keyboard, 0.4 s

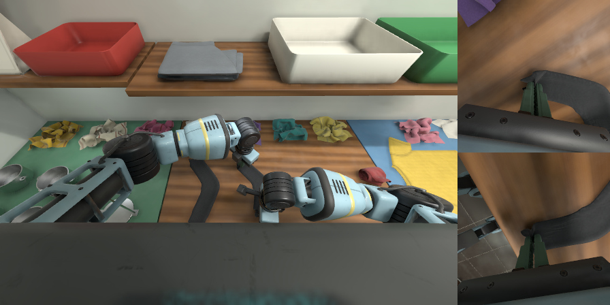R 118 557 143, 0 100 2, 14 -2 99, 5. L 54 557 341, 0 100 7, 69 5 -72, 3. Base. Head 0 54. Camera 1361, 0 81 58, 100 0 0

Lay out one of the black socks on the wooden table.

R> a25 r27 s2 i3 e2 z2 L> a21 r28 s3 i8 e1 x3
